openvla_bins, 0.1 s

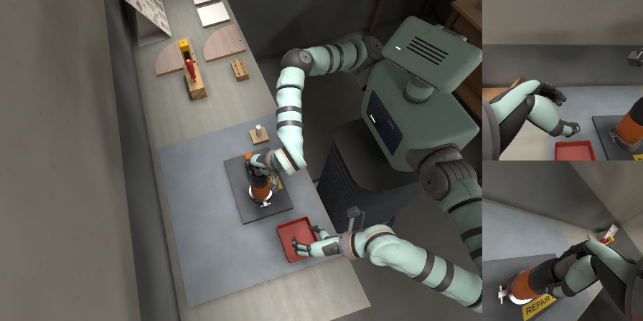R 60 39 936, 9 47 88, -80 -50 34, 48, tips 13 9 104, 18 70 105, 4 69 106. L 173 204 788, -34 -17 92, 82 -54 20, 46, tips 13 -10 104, 18 -69 105, 4 -69 105. Base. Camera 1894, -9 -47 -88

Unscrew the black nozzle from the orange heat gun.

129 128 128 128 127 126 104 128 128 128 128 126 128 128 129 127 128 128 128 128 128 128 145 128 128 128 128 128 128 128 128 128 128 128 128
